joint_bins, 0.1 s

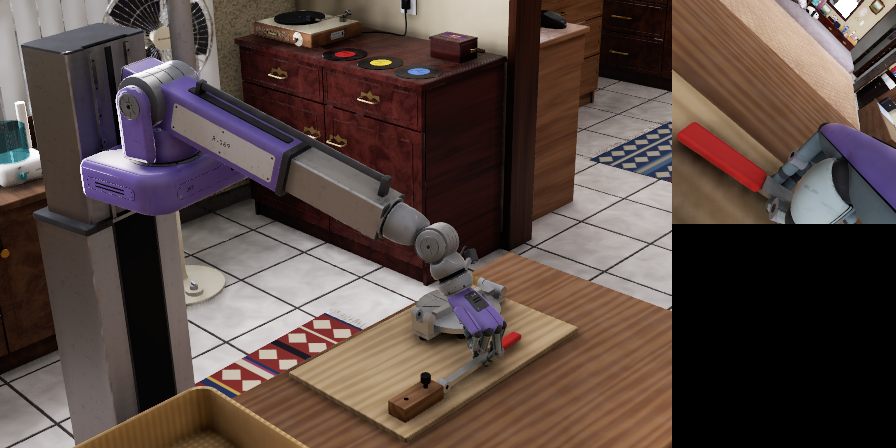R joints -4 73 194 -13 -39 20, 800 44 34, -4 -1 -100, 99 -15 -3, 10, tips 14 33 122, 22 57 122, 7 58 122, -8 26 68, -17 30 58. Torso joints 711. Base. Camera 1596 -1401 1054, -56 72 -41, 80 60 -4

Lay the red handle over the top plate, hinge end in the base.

126 131 119 125 128 131 0 128 128 128 128 128 128 128 128 128 128 128 128 128 128 128 128 128 128 128
